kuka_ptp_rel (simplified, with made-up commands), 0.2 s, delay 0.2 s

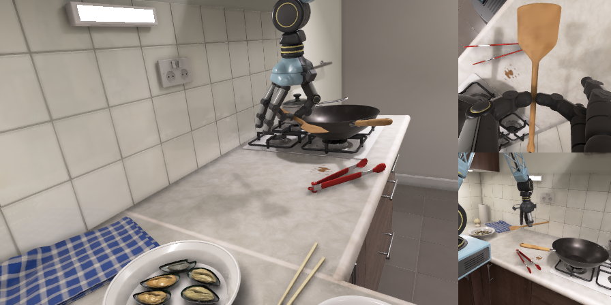R joints 1 20 -2 122 -8 34 -42, 607 -49 199, 7 -9 -99, 69 72 -2, 4, tips 0 -16 157, 30 97 176, 0 11 160, -30 96 176. Torso joints 636. Camera 310 746 390, 53 -79 -31, -84 -52 -12

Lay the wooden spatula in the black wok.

PTP_REL {A1 2.64, A2 -0.34, A3 -2.09, A4 0.11, A5 -0.36, A6 -0.94, A7 -0.34}
GRIP(0.0)
